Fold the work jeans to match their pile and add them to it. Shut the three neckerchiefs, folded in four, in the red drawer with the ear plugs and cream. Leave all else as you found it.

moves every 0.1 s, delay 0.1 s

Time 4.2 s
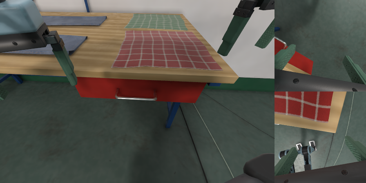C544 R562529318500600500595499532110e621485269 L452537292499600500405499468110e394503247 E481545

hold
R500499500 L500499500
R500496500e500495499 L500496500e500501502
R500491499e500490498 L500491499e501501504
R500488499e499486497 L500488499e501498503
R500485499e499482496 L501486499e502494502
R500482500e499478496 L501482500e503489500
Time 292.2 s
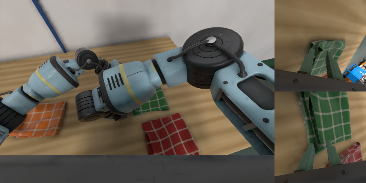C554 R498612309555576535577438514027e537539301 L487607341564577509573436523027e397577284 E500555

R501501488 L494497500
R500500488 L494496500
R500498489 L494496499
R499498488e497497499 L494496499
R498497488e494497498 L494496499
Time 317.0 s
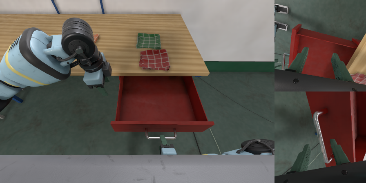C554 R527638281503571570499430571046e599602262 L467591322507599508496492600054e397561291 E500555

R489495499481501499500 L500501505
R490493500482500500500 L501501504500501499500
R491490501482500500500 L501502504
R492487503481500500500 L501502503
R493485506481500501500e491492516 L502503503500501500500
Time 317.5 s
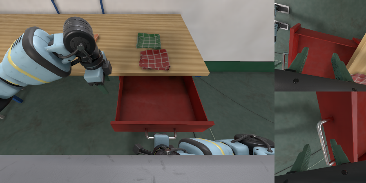C554 R522634281505591541499459591046e593602267 L468592325508599507497493600054e397562291 E500555

R493483507482500501500e493484525 L502504504500501499500
R494478509483499502500e496476530 L503504505500501499500
R496475513485499502500e501470531 L504505507499501499500
R498472520489500503500e506461532 L506505508
R498471527493500504500e510454531 L508505510
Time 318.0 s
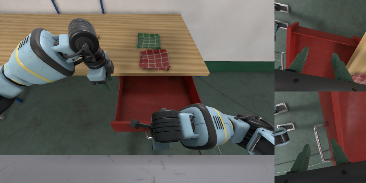C554 R519621288501599514500486599046e592588283 L470594328509599506498494600054e399562292 E500555

R499474532494499504500e511451527 L509506512500500499500
R499478535494499503500e510454521 L509506513499500499500
R498483539496500504500e506467513 L508507515499500499500
R497488541497500504500 L509507516499500498500
R497491542498500504500 L509508517499500498500
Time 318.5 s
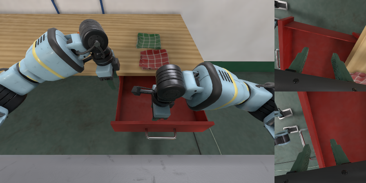C554 R518610308493600505501496600046e596568293 L474598336511599504498496600054e405563294 E500555

R496493543499499504500 L510507518499500498500
R497495544499499503500 L509507519499500498500
R497496544499500503500 L509506520
R496496544499500503500 L508506520500501498500
R496498543499500502500 L508507519499501498500
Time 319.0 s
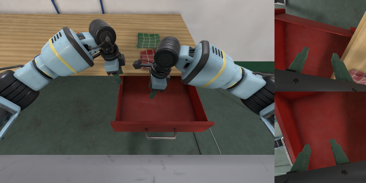C554 R516607332487599501500499600046e590565296 L479602346515599502499498600054e414563297 E500555

R496498544500500502500 L509507520
R496498543500500502500 L509507519500500499500
R497499538500500502500 L507506517500500499500
R497500531 L505505514500500499500
R498500522500500501500 L504503510
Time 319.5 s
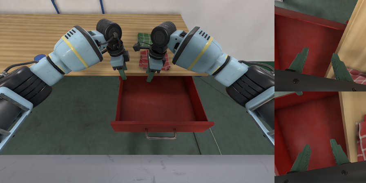C554 R515606354483599500500500600046e578561301 L483605356517599500500500600054e423562300 E500555

R498500514 L503502507
R499500507
R500500503501500500500 L501500501
hold
hold
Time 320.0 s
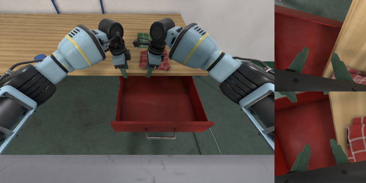C554 R514606358483598500499500600046e575560302 L484606358517599500500500600054e425562300 E500555

hold
B504496500
B510489500
L501501501499500500500 B516481499
B521474499
B525471499
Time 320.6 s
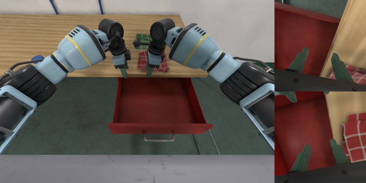C554 R514606358483599500500500600046e577560303 L484606358517598500500500600054e427562302 E500555

B526469499
B526469499
B524471499
B521476500
B515482500
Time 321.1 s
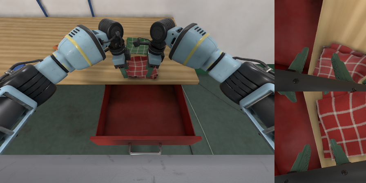C554 R514606358483598500500500600046e576560303 L484606358517599500500500600054e426562301 E500555

B508490500
hold
hold
hold
hold
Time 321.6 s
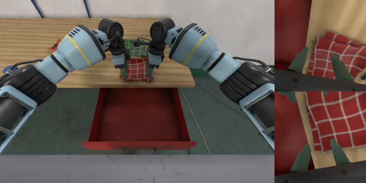C554 R514606358483599500500500600046e575560302 L484606358517598500500500600054e425562301 E500555

hold
hold
hold
R501505500501500500510 L500505501501500500503
R503511500502500500500 L501511503502500500500
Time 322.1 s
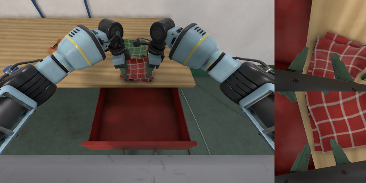C554 R514606358483598500500500600047e576560302 L484606358517598500500500600056e425562300 E500555

R503517501503501500500 L501517504503500500500
R502518501504501500500 L502519503504499500500
R501516500 L501517502503499500500
R500512500 L501511501
R500510500 L501508501
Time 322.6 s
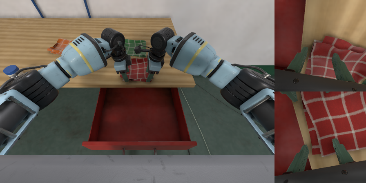C554 R516614358483598505501495600056e577565300 L485614359517598505499495600057e425566299 E500555

R499508500 L500507500
R499505500 L500505500
R499503500 L500504500
R500502500
hold
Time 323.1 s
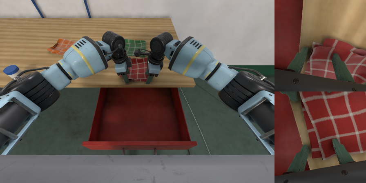C554 R515617358483598505500495600056e577566300 L485616360517598505499495600056e425567299 E500555

hold
hold
R500502501500500500472 L500504500500500500472
R500502502 L500504502
R500502504 L500504504
R500503504 L500504504
